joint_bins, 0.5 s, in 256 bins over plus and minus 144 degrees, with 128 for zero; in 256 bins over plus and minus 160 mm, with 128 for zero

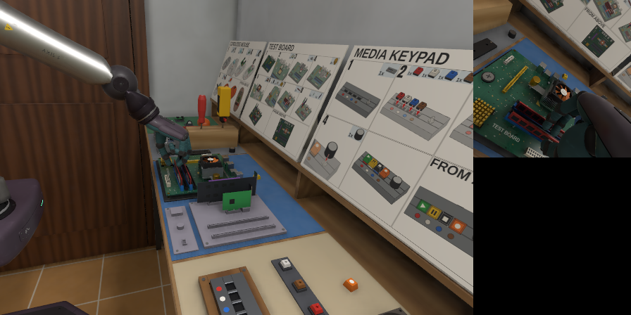R joints 38 3 40 117 -7 24 8, 495 23 68, 0 0 -100, 100 -1 0, 12, tips 15 35 124, 24 62 127, 6 61 126, -10 40 65, -21 39 59. Torso joints 505. Base. Camera 404 -673 372, 34 86 -38, 94 -34 6

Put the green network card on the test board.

129 128 128 128 131 128 124 25 128 128 128 127 127 128 128 126 127 128 128 129 128 128 128 128 128 128 128
